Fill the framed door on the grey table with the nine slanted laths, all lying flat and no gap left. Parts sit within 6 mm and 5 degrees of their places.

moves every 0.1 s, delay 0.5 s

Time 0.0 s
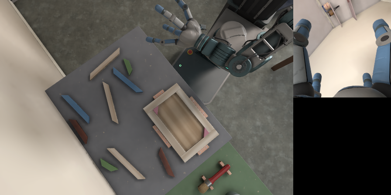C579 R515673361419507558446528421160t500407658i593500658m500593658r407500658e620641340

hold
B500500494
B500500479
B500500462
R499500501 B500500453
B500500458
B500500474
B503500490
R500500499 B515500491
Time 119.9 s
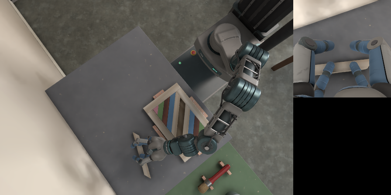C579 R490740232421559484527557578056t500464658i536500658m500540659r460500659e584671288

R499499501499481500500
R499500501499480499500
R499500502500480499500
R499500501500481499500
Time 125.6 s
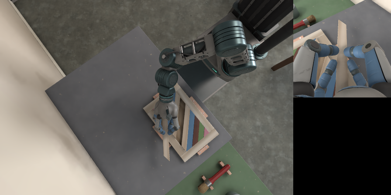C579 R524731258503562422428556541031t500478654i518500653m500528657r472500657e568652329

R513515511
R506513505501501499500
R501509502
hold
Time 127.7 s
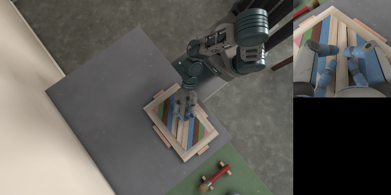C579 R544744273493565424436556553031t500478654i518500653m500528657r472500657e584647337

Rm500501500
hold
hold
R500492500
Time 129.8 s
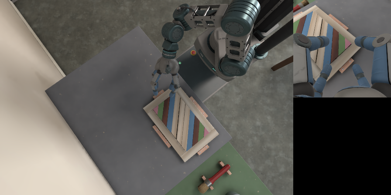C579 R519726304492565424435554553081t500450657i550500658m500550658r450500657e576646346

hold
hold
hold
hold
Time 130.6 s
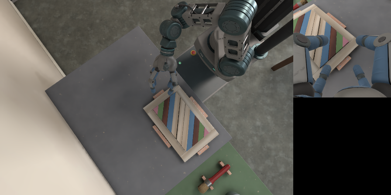C579 R518726306492565424435554553085t500448657i552500658m500552658r448500657e573647348

hold
hold
hold
hold
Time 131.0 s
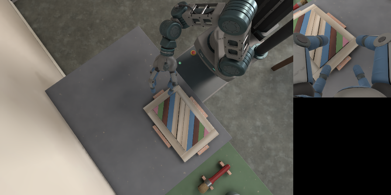C579 R518726306492565424435554553085t500448657i552500658m500552658r448500657e573647348

done
